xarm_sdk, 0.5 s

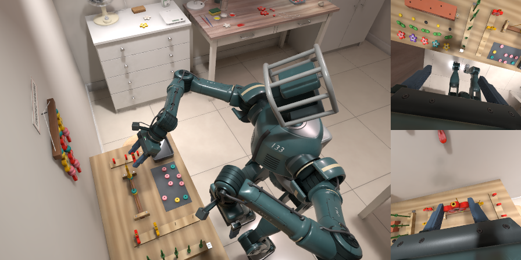R 598 -173 277, 71 -1 -71, -2 -100 -1, 55. L 416 206 369, 0 0 -100, 0 -100 0, 110. Base. Camera 633 484 1165, -27 -59 -76, -91 40 0
right.set_servo_cartesian([598.2, -173.0, 277.4, -179.4, -45.0, -1.4])
right.set_gripper_position(429)
left.set_servo_cartesian([415.8, 206.4, 368.6, -179.9, 0.1, 0.1])
left.set_gripper_position(850)
base.move(0.0, 0.0, 0.0)

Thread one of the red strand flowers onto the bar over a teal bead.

right.set_servo_cartesian([630.5, -173.7, 275.1, -179.1, -44.6, -1.6])
right.set_gripper_position(350)
left.set_servo_cartesian([416.0, 206.4, 368.4, -179.9, 0.1, 0.1])
base.move(-0.2, 0.1, 0.0)
